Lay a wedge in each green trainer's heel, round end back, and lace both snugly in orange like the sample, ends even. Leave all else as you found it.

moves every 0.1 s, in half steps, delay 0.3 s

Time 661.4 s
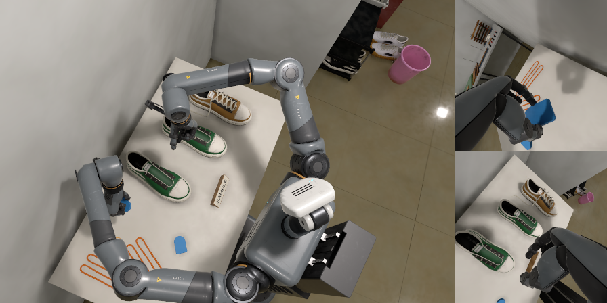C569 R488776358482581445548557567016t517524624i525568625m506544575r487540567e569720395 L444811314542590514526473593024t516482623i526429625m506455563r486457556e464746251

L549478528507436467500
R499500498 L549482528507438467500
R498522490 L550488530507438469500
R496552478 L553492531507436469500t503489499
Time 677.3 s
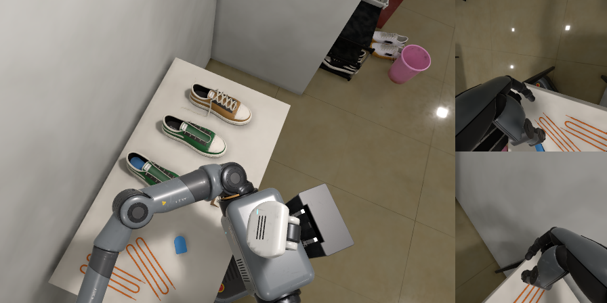C569 R429812205511599507401511499009t516528624i525565625m506543575r487540566e462733289 L464817194485564575441433545037t517490624i527417625m506456575r487460566e539755154

B504501530
R497500503 L499500503 B503501521
L499500503 B501500512
L498500505 B499500504
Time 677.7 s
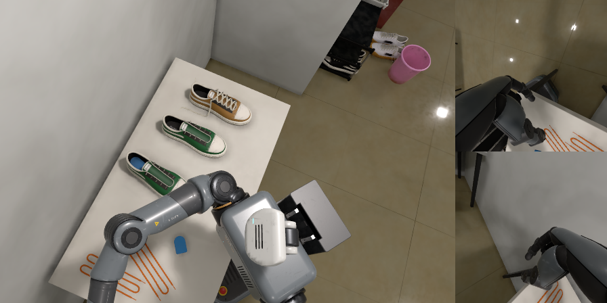C569 R436812191510599508401511489009t516528624i525565625m506543575r487540566e459733275 L472817183478564574436433539037t517490624i527417625m506456575r487460566e553755150

B494500500
L501498502 B486500499
R503498503 B477500499
B469500499
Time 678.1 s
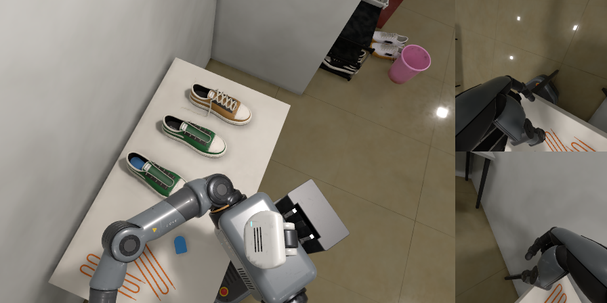C569 R438813189510599509402511487009t516528624i525565625m506543575r487540566e460733274 L473817182476564573435433537037t517490624i527417625m506456575r487460566e555755150

R506494504 B461500500
B454500499
B448500498
B442500497
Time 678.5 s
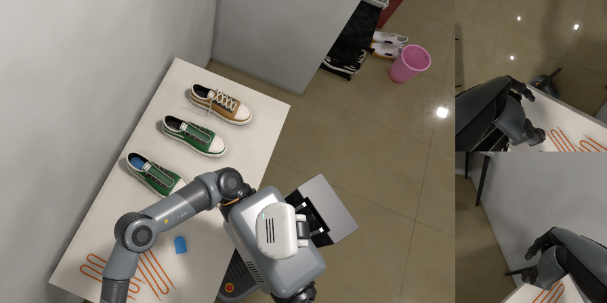C569 R448813197510599509401511488009t516528624i525565625m506543575r487540566e471733281 L484817189477564573436434538037t517490624i527417625m506456575r487460566e565755157

B437500496
B434501495
B432501494
B430501495
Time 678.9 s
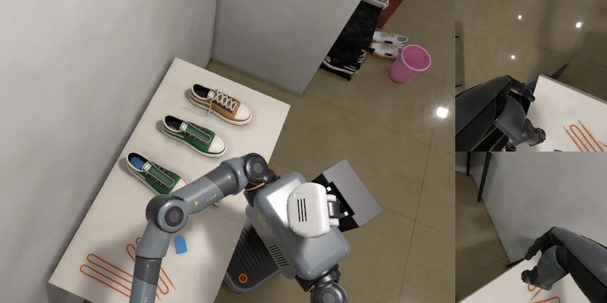C569 R471812213510599508401511489009t516528624i525565625m506543575r487540566e492733295 L507817205478564574436433539037t517490624i527417625m506456575r487460566e585755170

B430500497
B431500496
B433500495
B436501494
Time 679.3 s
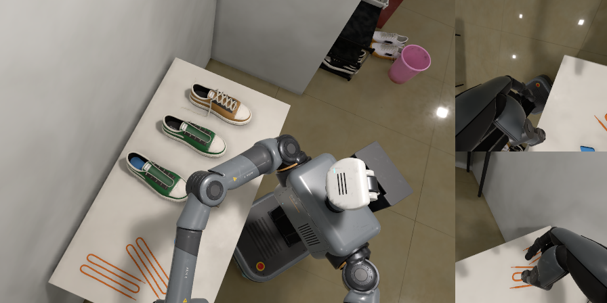C569 R493812229510599508401511490009t516528624i525565625m506543575r487540566e518733313 L528817220479564574437433540037t517490624i527417625m506456575r487460566e609755186

B440500495
B446500497
B452500498
B458500496
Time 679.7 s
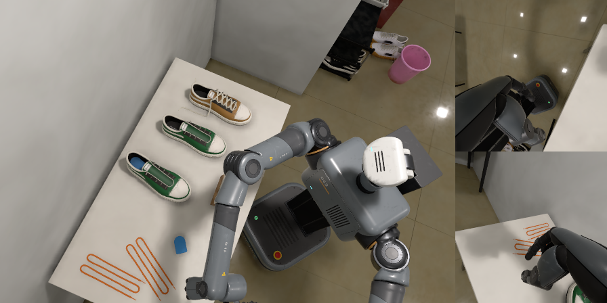C569 R519812247510599508401511492009t516528624i525565625m506543575r487540566e542733328 L554816237480564574438433541037t517490624i527417625m506456575r487460566e631755200

B466500497
B474500497
B483500498
B491500499
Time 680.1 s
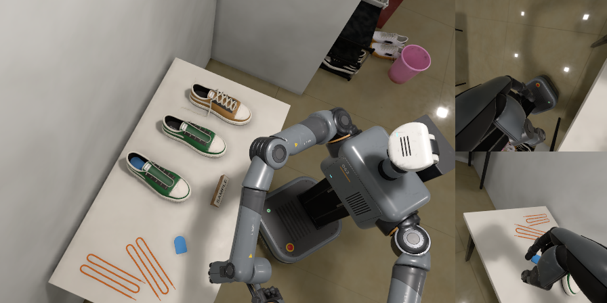C569 R533812256510599508401511492009t516528624i525565625m506543575r487540566e558733338 L569816246480564574438433541037t517490624i527417625m506456575r487460566e647755209

B498500496
B503500489
B506500477
R497502503 L497500503 B509500465
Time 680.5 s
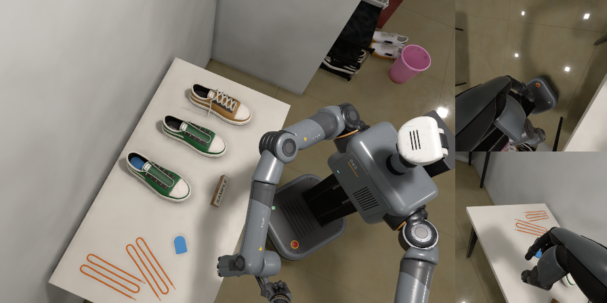C569 R536812258510599508401511493009t516528624i525565625m506543575r487540566e563733341 L571817248481564574438433541037t517490624i527417625m506456575r487460566e651755212

B511500454
B514499446
R497500503 B516499439
L498500501 B517499434
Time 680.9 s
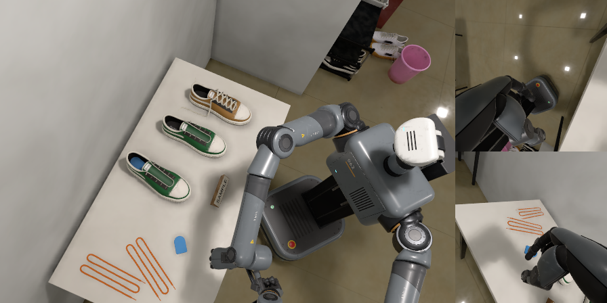C569 R526812268511599507401511501009t516528624i525565625m506543575r487540566e560733348 L560817255487564576442433547037t517490624i527417625m506456575r487460566e636755212

B519499428
L499500503 B520499423
B521498419
R499500503 B521498417
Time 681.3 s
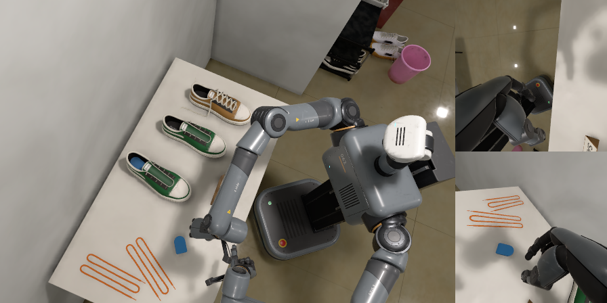C569 R506812298512599504403511523009t516528624i525565625m506543575r487540566e557733366 L537817278504564577453433558037t517490624i527417625m506456575r487460566e606755218

L501498504 B522498417
B521498421
B520498423
B519498428
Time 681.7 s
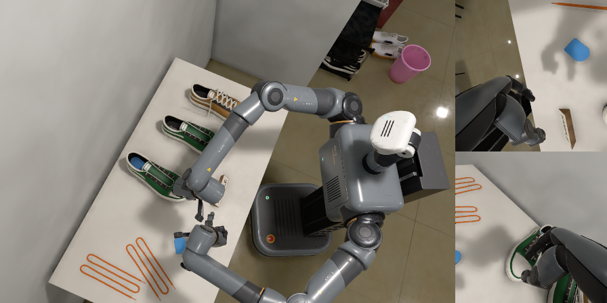C569 R492812335513599501412511546009t516528624i525565625m506543575r487540566e558733389 L517817309523564573469433568037t517490624i527417625m506456575r487460566e570755233

B518499435
L501500497 B516499443
B513499450
R503498497 B511499458
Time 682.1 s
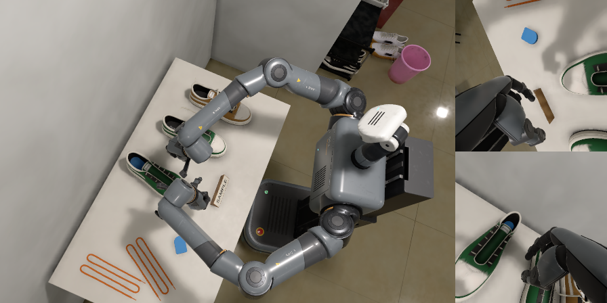C569 R488812366513599499422511562009t516528624i525565625m506543575r487540566e564733409 L508817335536564568482434573037t517490624i527417625m506456575r487460566e541755254

R503498497 B509499469
B506499480
B503499490
R500498494 L500498494
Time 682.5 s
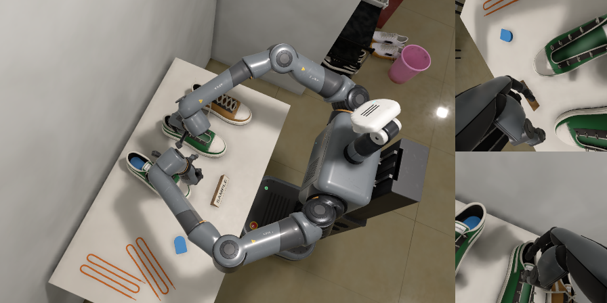C569 R489812387513599497431511571009t516528624i525565625m506543575r487540566e570733420 L504817354545564562492434574037t517490624i527417625m506456575r487460566e527755269

hold
hold
hold
hold
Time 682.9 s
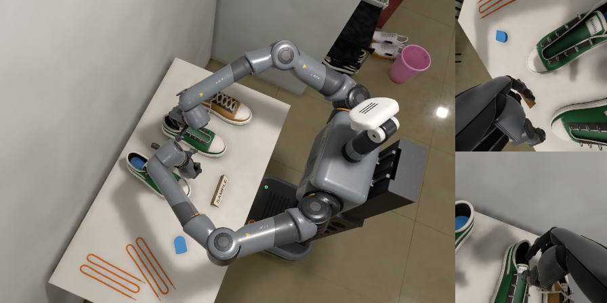C569 R489812389513599497432511573009t516528624i525565625m506543575r487540566e570733421 L503817356546564562493433574037t517490624i527417625m506456575r487460566e525755271

R527472513490526495500t500497500i500502500 L496498467489476494500t500502500i500499500 B500500500
R554444522477550492500t500496500i500504500 L493496432478452487500
R566430526473560491500 L493496417475442484500
R568432527474562489500i500502500 L497496420475442484500
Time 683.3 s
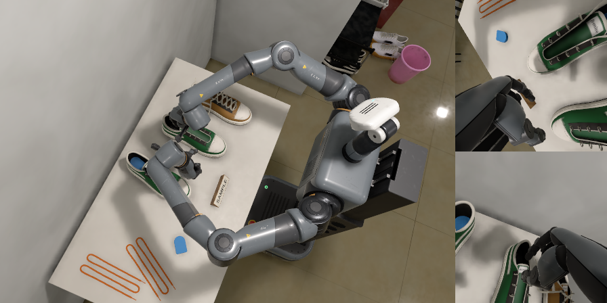C569 R492808391514599490442516580011t516527624i525566625m506543575r487540566e571732422 L502817351540566563482438576038t517491624i527417625m506456575r487460566e526755269

R567432528474562489500 L493498421473442485500
R565434529474560489500 L489500423472442483500
R567434528472560489500 L490500424474442482500
R568434527472562487500 L492498424475444484500
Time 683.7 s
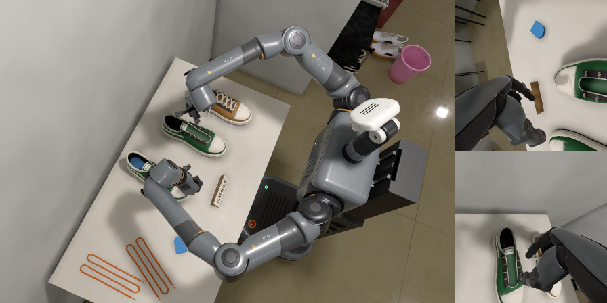C569 R505796395510594468478534592015t516524624i525568625m506543575r487540566e580726434 L500816335522574564447454572039t517492624i527416625m506456575r487460566e531752258

R570432526473562487500 L492498424473444485500
R565438524476556488500e564484544 L492500424473442485500
R543462516484536493500 L490500424475442484500
L489502423475442484500
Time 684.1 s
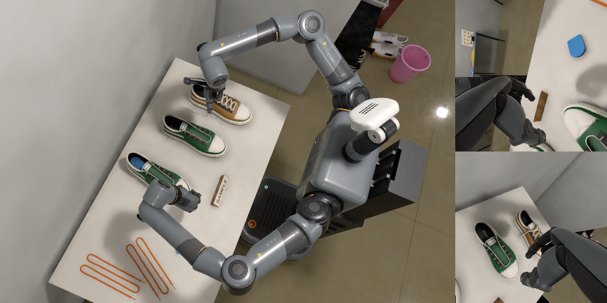C569 R520779400495584446526554580015t516524624i525568625m506543575r487540566e593722445 L497816316504585552413478544039t517492624i527416625m506456575r487460566e536750251

L487504423473442485500
R497500499 L486504424473444485500
L487504428475444484500
L490506431475446484500e515492488
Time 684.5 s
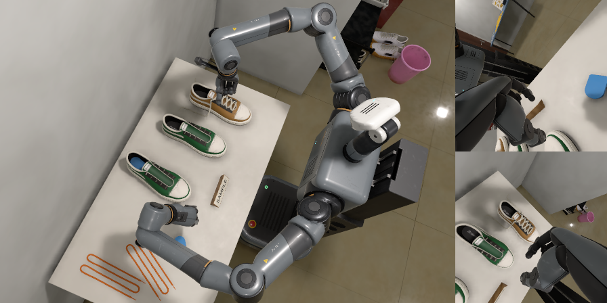C569 R524776402491581442536557574015t516524624i525568625m506543575r487540566e599721449 L495817301496593537401492509039t517492624i527416625m506456575r487460566e541748245

L493518443478454487500e505494496
R500500500 L492534458484466491500e501508497
L496556478492482497500e493520503
L499572492
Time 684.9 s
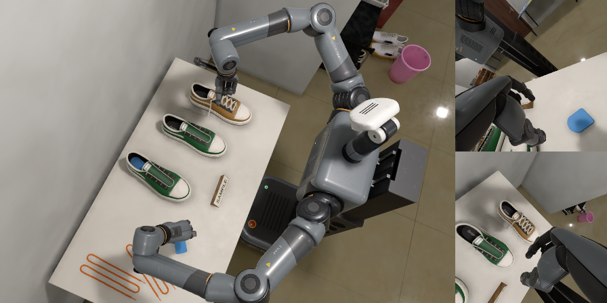C569 R524776402491581442536557574015t516524624i525568625m506543575r487540566e599721449 L493819286496598517404501471039t517492624i527416625m506456575r487460566e544747242

L499576498500500500500
L501572502
L501544502
hold
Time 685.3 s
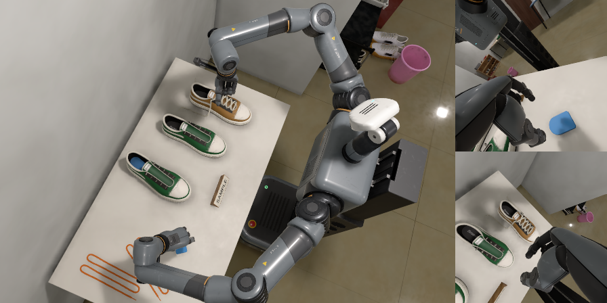C569 R524776402491581442536557574015t516524624i525568625m506543575r487540566e599721449 L492836282497599513407503463039t517492624i527416625m506456575r487460566e542753244

L500500500
hold
hold
hold
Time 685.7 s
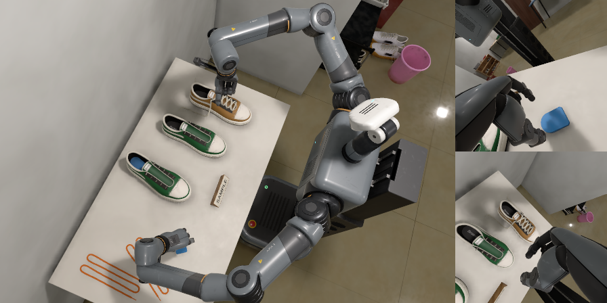C569 R524776402491581442536557574015t516524624i525568625m506543575r487540566e599721449 L492839282497599514407502463039t517492624i527416625m506456575r487460566e541755245

L500498500
hold
L500498500
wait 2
L499524503500498500500
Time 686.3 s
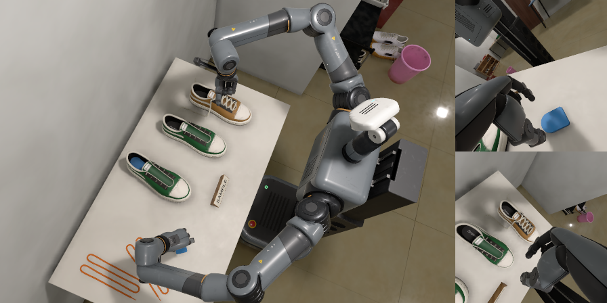C569 R524776402491581442536557574015t516524624i525568625m506543575r487540566e599721449 L492839282497599513407502463039t517492624i527416625m506456575r487460566e541755245

L497548503500496500500
L499554503500496500500
L499548503
L501540502
L501530502
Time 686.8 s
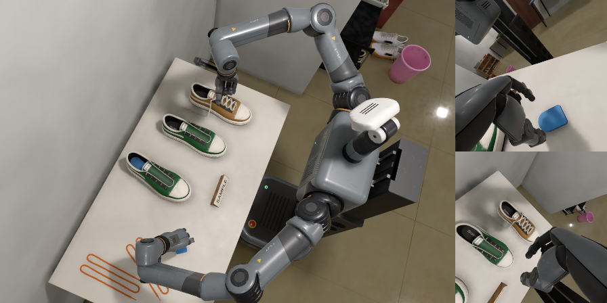C569 R524776402491581442536557574015t516524624i525568625m506543575r487540566e599721449 L491847283497599514408502461039t517492624i527416625m506456575r487460566e539759247

L502516499
hold
L500500500
hold
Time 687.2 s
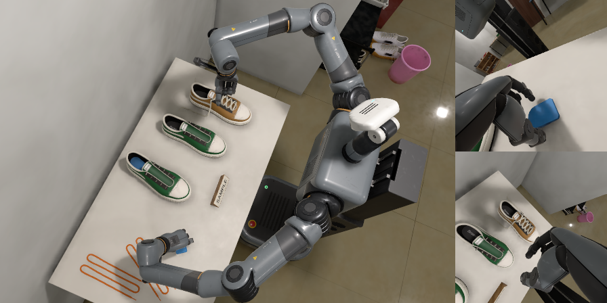C569 R524776402491581442536557574015t516524624i525568625m506543575r487540566e599721449 L491853283497599513408502461039t517492624i527416625m506456575r487460566e538763248

hold
L500504500
L500508500
L500512500
L500512500
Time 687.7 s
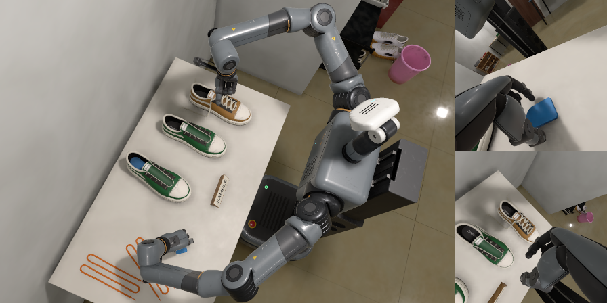C569 R524776402491581442536557574015t516524624i525568625m506543575r487540566e599721449 L491854283497599513408502461039t517492624i527416625m506456575r487460566e538763248

L500500500
Li500499500
hold
hold
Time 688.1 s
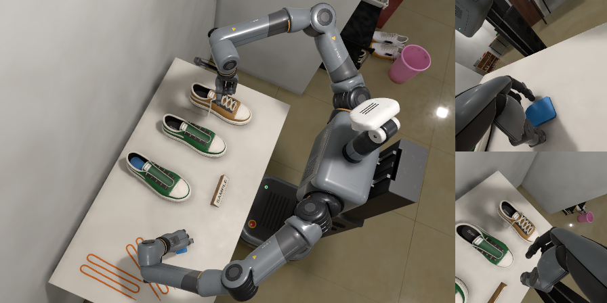C569 R524776402491581442536557574015t516524624i525568625m506543575r487540566e599721449 L491855283496599513408502461039t517492624i527416625m506456575r487460566e538764249

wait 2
Lt500501500
Lt500497500i500504500
hold
Li500504500
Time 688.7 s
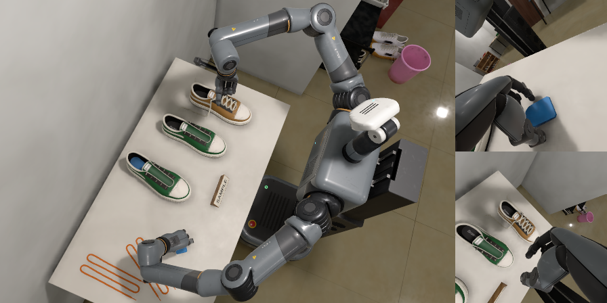C569 R524776402491581442536557574015t516524624i525568625m506543575r487540566e599721449 L491855283497599513408502461039t517492624i527416625m506456575r487460566e538764249

Lt500497500i499505500
Lt500497500i499505500
Lt500497500i499505500
Lt500497500i499506500
Lt500496500i499506500
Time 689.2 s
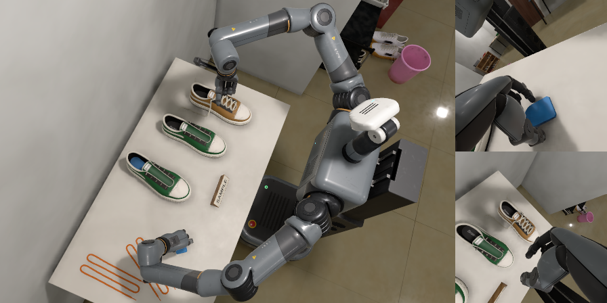C569 R524776402491581442536557574015t516524624i525568625m506543575r487540566e599721449 L491855283496599513408502461034t517490624i526421625m506456575r487460566e538764249

Lt500496500i499507500
Lt500496500i499507500
Lt501499500i500503499
Lt501495499i500506498m500500499r500500499
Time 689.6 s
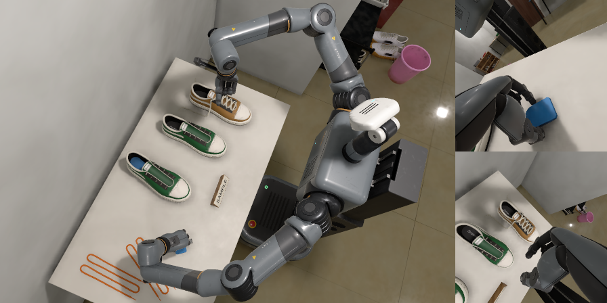C569 R524776402491581442536557574015t516524624i525568625m506543575r487540566e599721449 L491855283497599513408502461027t517486624i526428626m506456575r487460566e538764249

Lt501490499i499509497m500500497r500500497
Lt501488498i499511497
Li499510498m500500497r500500497
Lt501488499i499510498m500500497r500500497
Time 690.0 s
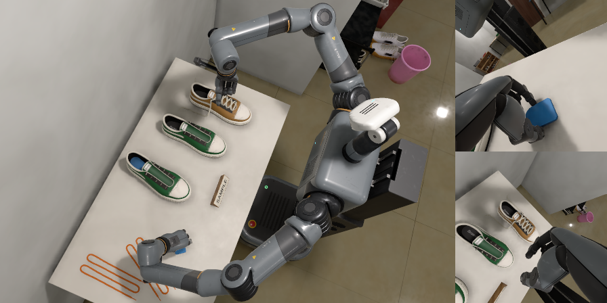C569 R524776402491581442536557574015t516524624i525568625m506543575r487540566e599721449 L491855283497599513408502461026t517485623i526430625m506456574r487460565e538764249

Lm500500497
Lm500500497r500500497
hold
L500472500i499511498m500500497r500500497
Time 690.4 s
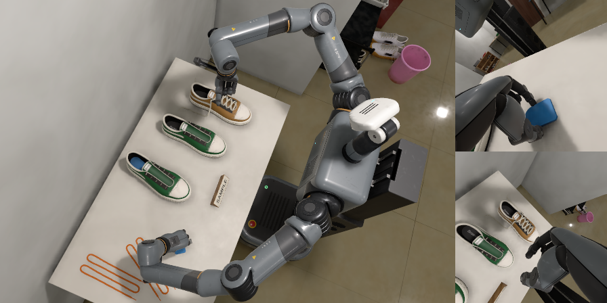C569 R524776402491581442536557574015t516524624i525568625m506543575r487540566e599721449 L491855283497599513408502461024t516484623i526431625m506456570r487460562e538764249

L500430500
L501404504
L504400509503500501500t503490499m500500497r500499499
L508408527507502502500
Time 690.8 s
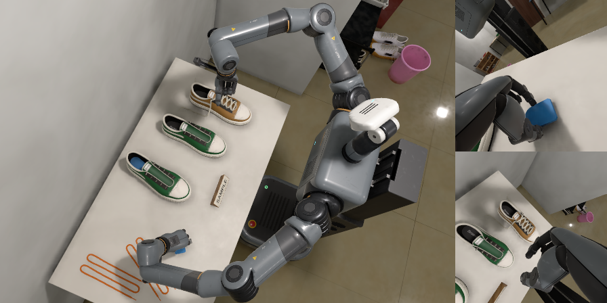C569 R523776402491581442536557574015t516524624i525568625m506543575r487540566e599721449 L491848283496599513408502461024t515484624i526431625m506456567r487460559e539760247

L514420546511504502500
L518432564516504502500m500499499r500499499
L520438574520506503500
L522442579521506505500
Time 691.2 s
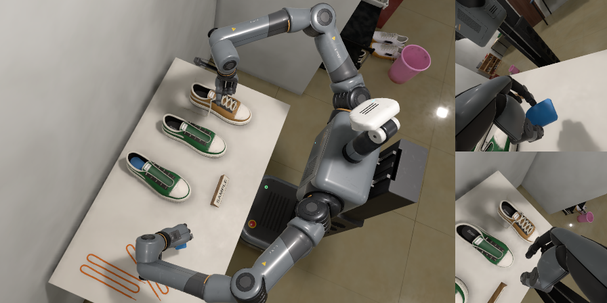C569 R524776402491581442536557574015t516524624i525568625m506543575r487540566e599721449 L493827291495598520407502463024t517484624i526431625m506456564r487459558e543751243

L525446580521506505500
L525450582523508504500
L524454585523508504500e496488506
L525458587524506506500e494494507
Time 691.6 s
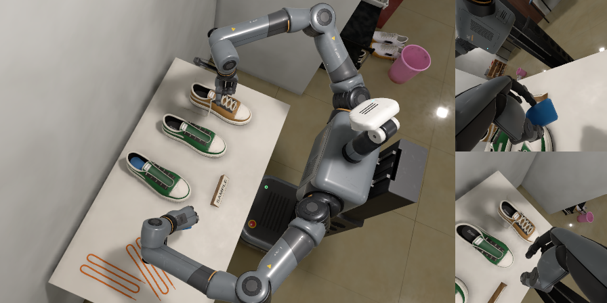C569 R524776402491581442536557574015t516524624i525568625m506543575r487540566e599721449 L499814309493594535405505468025t517484624i526431625m506455563r487458557e545748241

L526462589524506506500e492500507
L528468590524508506500
L527472592524508508500
R499518492 L527480592524508506500
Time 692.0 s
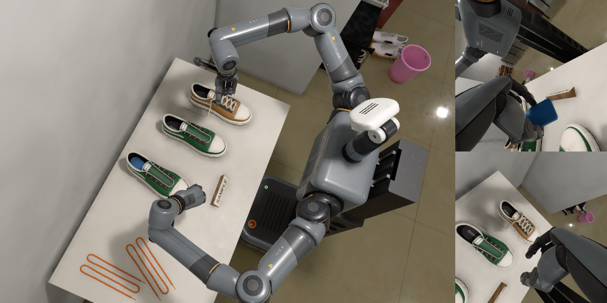C569 R524776402491581442536557574015t516524624i525568625m506543575r487540566e599721449 L503806326491587548404506473025t517484624i526431625m506455563r487458557e544747243

R497548482 L527484592526508505500
R496566474 L526490595526508507500
R495570472 L527496597526508507500
R497552480 L529504596526508507500e471528535
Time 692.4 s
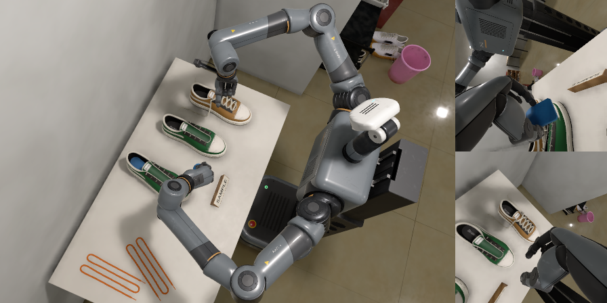C569 R523781400491581443536557574015t516524624i525568625m506543575r487540566e597722449 L510801347491577564402505480025t517484624i526431625m506455563r487458557e539750247

R499522492 L529510596526506507500
R501502497 L529514596524506508500
L528520594524508506500
L519516570519506505500t501489498r500499500
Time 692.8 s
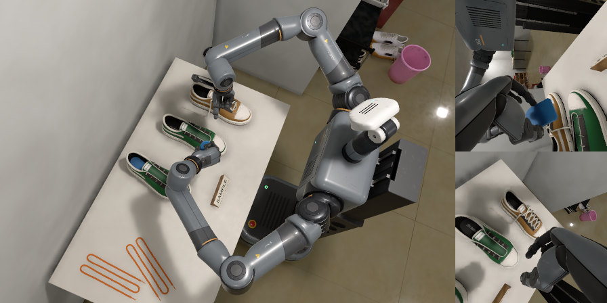C569 R522791395491581443536556574015t516524624i525568625m506543575r487540566e594726448 L515801368492563577401504487025t517484624i526431625m506455563r487458557e533757255

L507510529
L501502504
hold
hold
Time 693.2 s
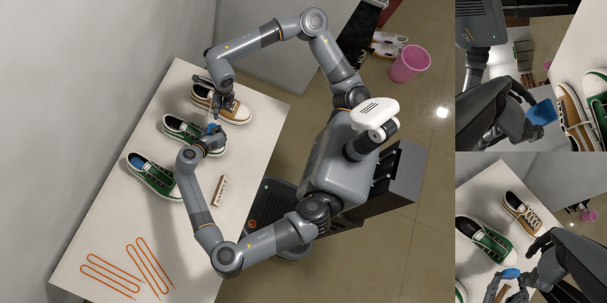C569 R522792396491581442536557574015t516524624i525568625m506543575r487540566e594726448 L520803383493552585400502491025t516484623i526431625m506455563r486457557e529764263

R501500502
hold
R499500503
R501500502
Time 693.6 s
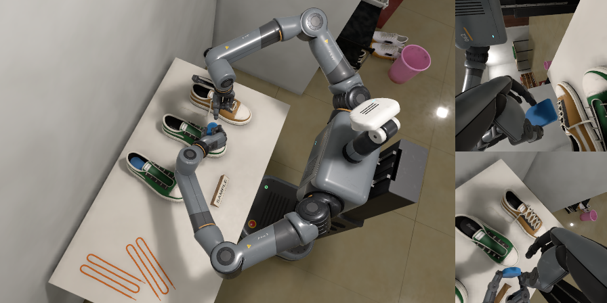C569 R523791395491581442536557574015t516524624i525568625m506543575r487540566e594726448 L520803383493552585400501491025t516484623i526431625m506455563r486457557e529764263

hold
hold
R499502498
R496514491499500503500
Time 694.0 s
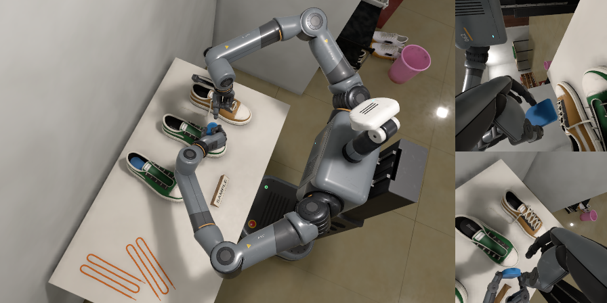C569 R523791396491581442536557574015t516524624i525568625m506543575r487540566e594726448 L520803383493552585400501491025t516484623i526431625m506455563r486457557e529764263

R493528483
R492532479499500503500
R492530479
R495524482501502502500
R497518486
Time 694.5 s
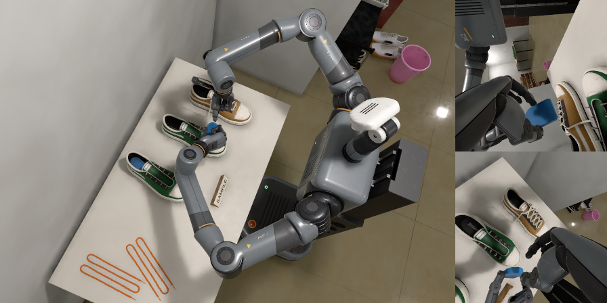C569 R522795393490581442535557574015t516524624i525568625m506543575r487540566e592728447 L520803383493552585400501491025t516484623i526431625m506455563r486457557e529764263

R500510494
hold
hold
hold
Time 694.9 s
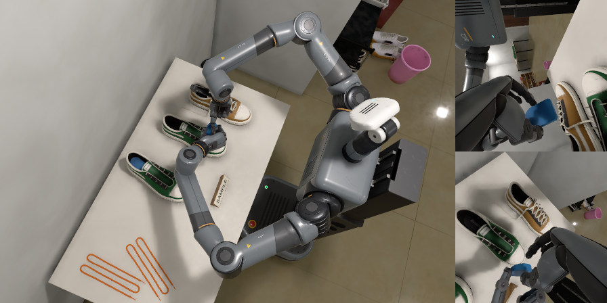C569 R520800390489581442535558574015t516524624i525568625m506543575r487540566e589729446 L520803383493552585400501491025t516484623i526431625m506455563r486457557e529764263

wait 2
R499498498
hold
R501498497
hold
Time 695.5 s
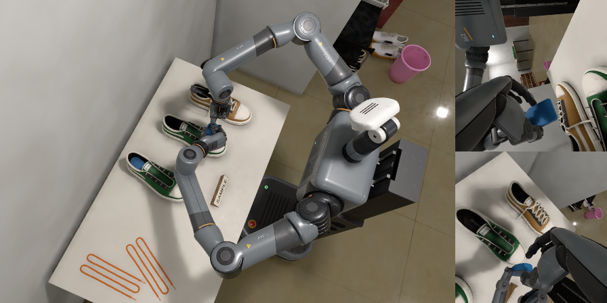C569 R520800390489581442535558574015t516524624i525568625m506543575r487540566e589729446 L520803383493552585400501491025t516484623i526431625m506455563r486457557e529764263

hold
R500500500
Rt500506500i499494500
hold
Rt500506500i499494500
Rt500505500i499494500
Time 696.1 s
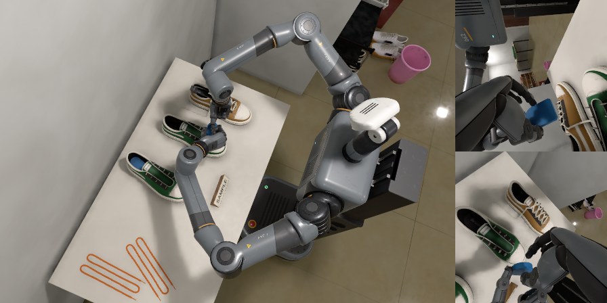C569 R520800389489581442535558574014t516525624i525567625m506543575r487540566e589729446 L520803383493552585400501491025t516484623i526431625m506455563r486457557e529764263

Rt500505500i499494500
Rt500505500i499494500
Rt500501500i499493500
Rt501503499i500496499
